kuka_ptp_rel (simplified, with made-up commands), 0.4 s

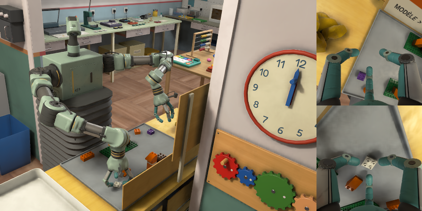R joints 90 27 -107 69 -110 87 -10, 605 -205 823, 0 0 -100, -90 -44 -1, 47, tips 0 -32 132, 27 16 132, -28 16 132. L joints 99 56 -102 128 -146 93 14, 502 268 934, 47 5 -88, 74 -56 36, 56, tips 0 36 146, 31 -18 146, -31 -18 147. Torso joints 324. Base. Camera 1359 -930 1723, -55 71 -44, 76 64 8

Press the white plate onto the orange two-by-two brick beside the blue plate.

R: PTP_REL {A1 -1.34, A2 -0.71, A3 -0.30, A4 -0.98, A5 -0.44, A6 -0.87, A7 0.33}
R: GRIP(48.0)
